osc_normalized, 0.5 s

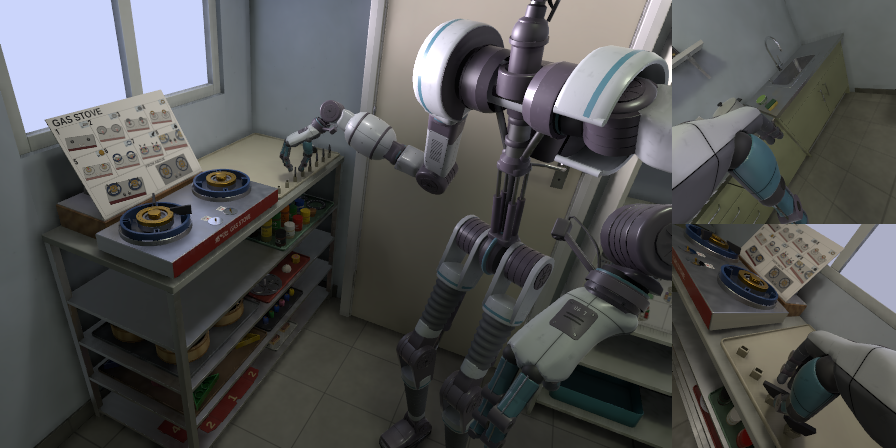R 110 -798 66, 6 -4 -100, 86 -50 7, 19, tips 22 38 153, 30 77 155, 6 78 154. L 520 422 292, 0 0 -100, -100 0 0, 119, tips 22 14 152, 30 -130 154, 6 -130 154. Base. Camera 956 575 755, -53 -68 -50, -81 58 7

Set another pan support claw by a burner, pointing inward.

[0.000, -0.002, -0.077, 0.000, 0.000, 0.000, 0.96, 0.000, 0.037, 0.000, 0.000, -0.062, 0.001, 0.000, -0.054, 0.001, 0.000, 0.000, 0.000, 0.000, 0.000, 0.000, -1.00, 0.000, 0.000, 0.000, 0.000, 0.000, 0.000, 0.000, 0.000, 0.000, 0.000, 0.000, 0.000]
